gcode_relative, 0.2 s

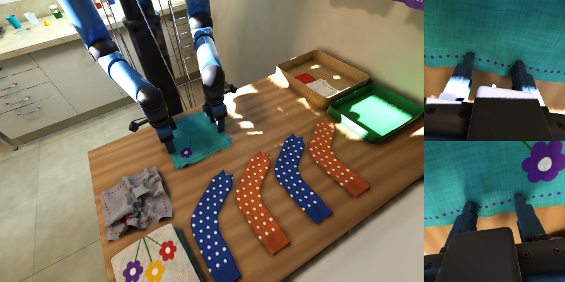R 461 -108 13, 0 0 -100, 100 2 0, 54. L 457 101 13, 0 0 -100, -100 -2 0, 54. Base. Camera 984 -113 601, -60 21 -77, 42 90 -8

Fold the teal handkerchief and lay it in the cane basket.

T1 G91 G1 X0.4 Y0.3 Z-0.5 A0.0 B0.0 C0.0 S48.3
T2 G91 G1 X0.4 Y-0.2 Z-0.1 A0.0 B0.0 C0.0 S48.2
